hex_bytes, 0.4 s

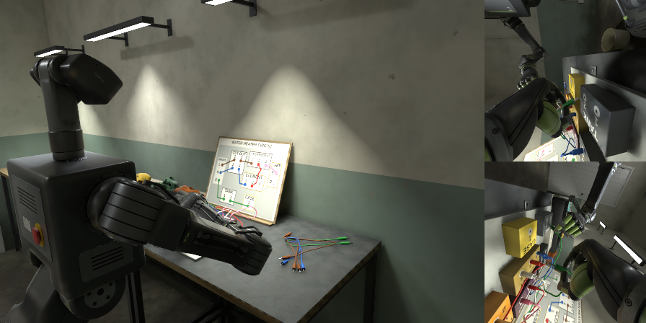R -206 423 1155, 31 43 85, -92 -10 39, 3, tips 17 31 106, 19 54 108, 7 45 63, -10 43 56, -22 41 51. L -313 483 1219, 78 60 17, -30 13 95, 0, tips 18 -37 105, 18 -59 107, 6 -45 63, -10 -42 56, -22 -42 51. Base. Camera 564, -1 21 98, 100 4 0

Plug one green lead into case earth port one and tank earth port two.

800800800800800800FFF80080080080080080080080080080080080080080080083E84A7C48107297F8FFF800800800800800800800800800800800800800800800800800800
